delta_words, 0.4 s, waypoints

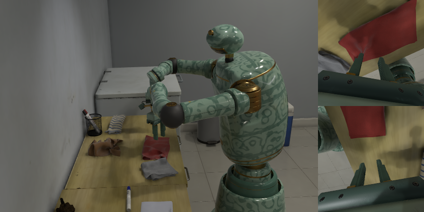R -27 632 1684, 1 100 1, -100 1 -3, 30. L -16 649 1461, 1 100 0, 65 -1 76, 39. Base. Camera 1482, -1 33 94, 100 3 0

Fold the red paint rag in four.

R left 30 up 8 away 8 tipaway 0 L left 10 down 6 away 22 ccw 19 open 4 B500500500
